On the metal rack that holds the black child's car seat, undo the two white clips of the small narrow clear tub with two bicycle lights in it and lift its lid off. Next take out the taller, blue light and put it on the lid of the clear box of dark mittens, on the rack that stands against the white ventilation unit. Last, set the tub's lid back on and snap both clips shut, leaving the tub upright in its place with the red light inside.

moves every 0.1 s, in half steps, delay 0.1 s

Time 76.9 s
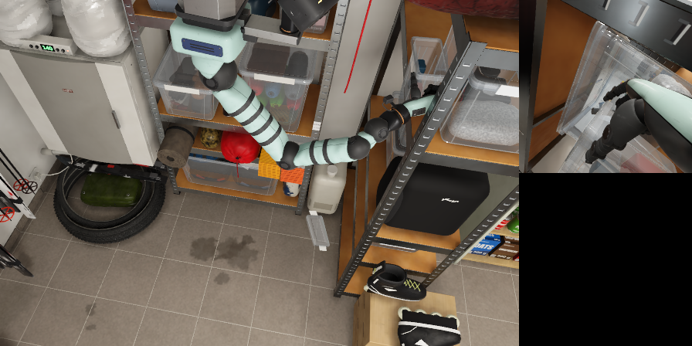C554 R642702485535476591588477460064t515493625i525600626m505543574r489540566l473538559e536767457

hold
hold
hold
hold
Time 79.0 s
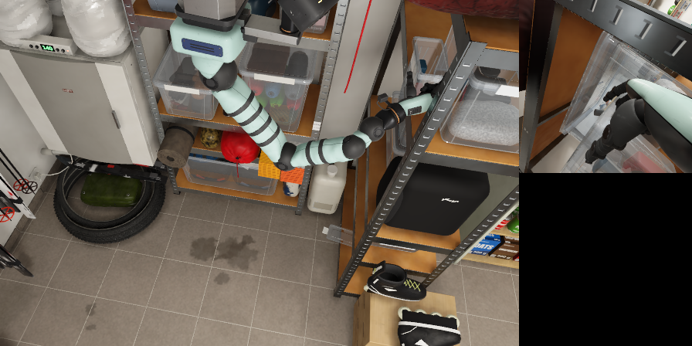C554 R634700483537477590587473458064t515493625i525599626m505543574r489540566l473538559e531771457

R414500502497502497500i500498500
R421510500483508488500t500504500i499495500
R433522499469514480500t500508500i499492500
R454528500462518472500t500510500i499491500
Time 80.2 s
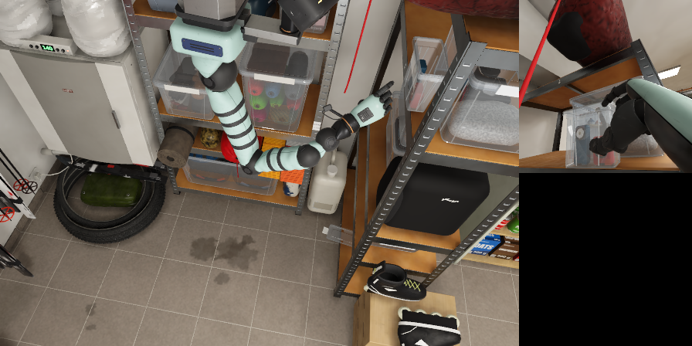C554 R607717483566512574543413476043t515507625i524585626m505543574r489540566l473538559e505785463

R480538502455522469500t500501500i500502500m500500501
R480538502456524470500m500500501
R481536503458522471500
R484530502463518475500r500499500
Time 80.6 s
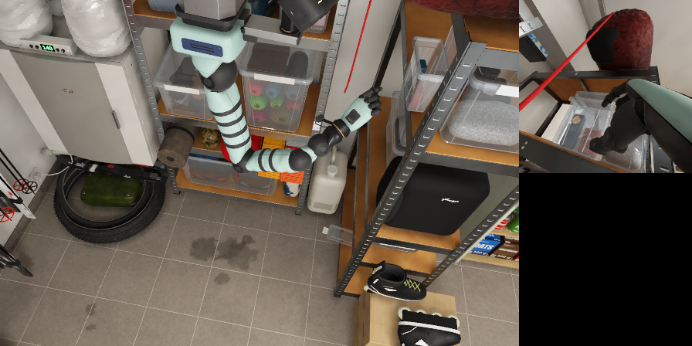C554 R603726482583516553516401505041t515508625i524584626m505543575r489541566l473538559e495788468

R488524501471514481500
R493514501485508489500
R498504499
hold
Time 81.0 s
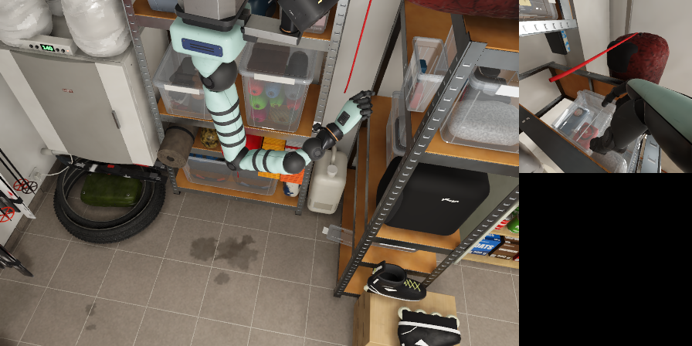C554 R601730482589514543505402521041t515508625i524584626m505543575r489540566l473538559e492788470

hold
hold
B501496504
B502490510
B503482517
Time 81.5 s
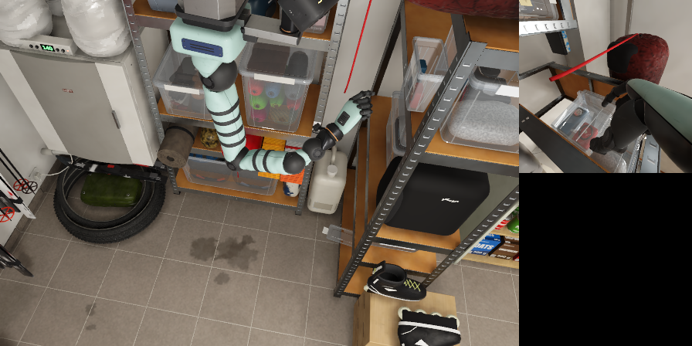C554 R601730482589514544505402521041t515508625i524584626m505543575r489540566l473538559e492788468

B504475524
B505469531
B507463537
B509457543
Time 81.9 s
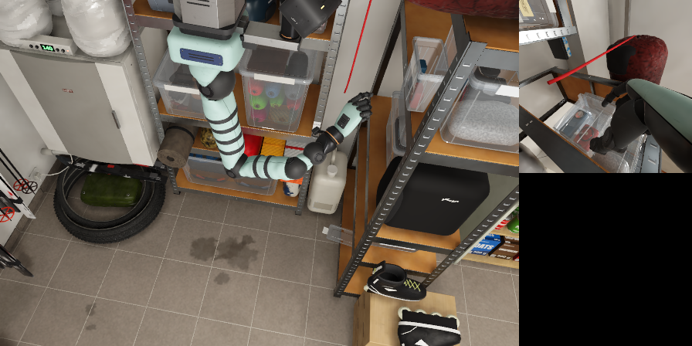C554 R599730480586514550503402522041t515508625i524584626m505543575r489540566l473538559e492788460

B510451549
B511446554
B512442558
B513439561
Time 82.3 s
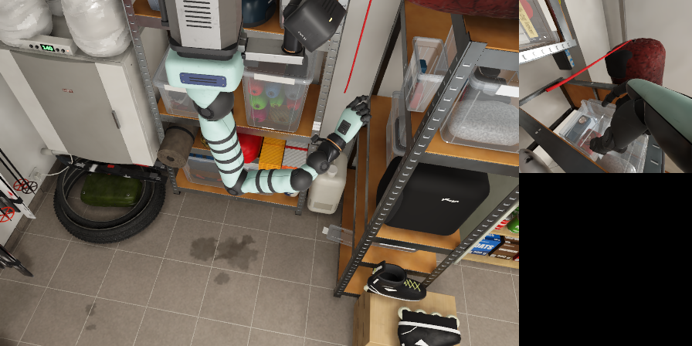C554 R596730477578514562500402522041t515508625i524584626m505543575r489540566l473538559e493788441

B514436564
B515434567
B515432569
B515431570
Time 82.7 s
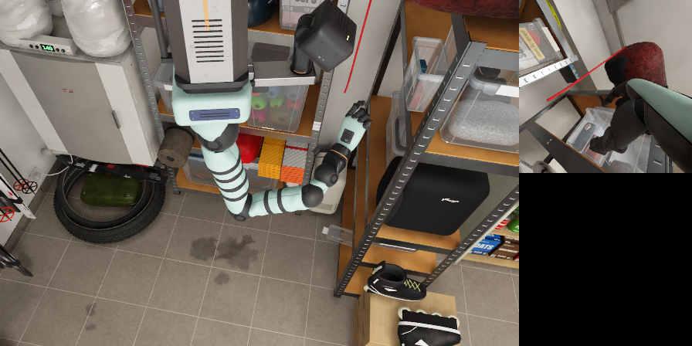C554 R593730471564514576496402521041t515508625i524584626m505543575r489540566l473538559e499788415

B515430570
B516431569
B515433567
B514435565
